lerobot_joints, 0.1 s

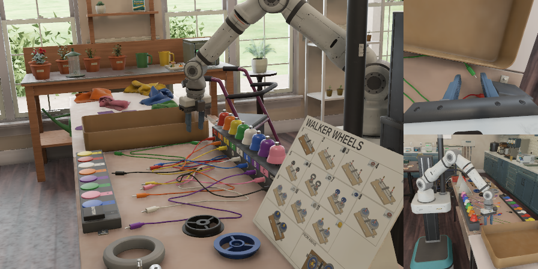R joints -52 45 89 -9 40 40, 464 484 868, 15 3 -99, 32 -95 2, 41. Torso joints 492. Base. Camera -1252 827 1302, 95 -20 -26, -22 -97 -4
{"j1.pos": -52.3, "j2.pos": 45.1, "j3.pos": 88.7, "j4.pos": -9.3, "j5.pos": 39.8, "j6.pos": 40.5, "grip.pos": 37, "t1.pos": 491.8, "forward.pos": 0.0, "left.pos": 0.0, "turn_left.pos": 0.0}

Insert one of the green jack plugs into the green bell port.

{"j1.pos": -51.8, "j2.pos": 45.3, "j3.pos": 88.6, "j4.pos": -8.9, "j5.pos": 38.8, "j6.pos": 41.5, "grip.pos": 37, "t1.pos": 491.8, "forward.pos": -0.1, "left.pos": 0.0, "turn_left.pos": 0.0}
